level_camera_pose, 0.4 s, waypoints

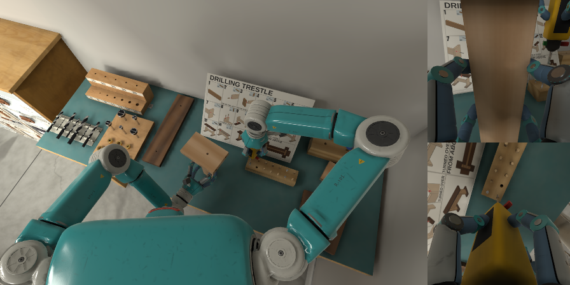R 87 810 368, 0 100 0, -69 0 -72, 34, tips 0 -25 121, 24 0 122, 0 23 122, -24 0 121. L -85 903 339, 58 0 81, 57 -71 -41, 79, tips 0 48 123, 45 0 122, 0 -45 122, -48 0 123. Base. Camera 1025, -6 90 44, 100 7 0
R522703342500600500431500428034t500500500i500500500m500500500r500500500 L479726335558500581557429459079t500500500i500500500m500500500r500500500 B500500500

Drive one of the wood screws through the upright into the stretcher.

R517665341500600500431500428020t500538471i452501452m501452451r547500451 L479726335558500581557429459064t500460487i441493461m508560461r553493474
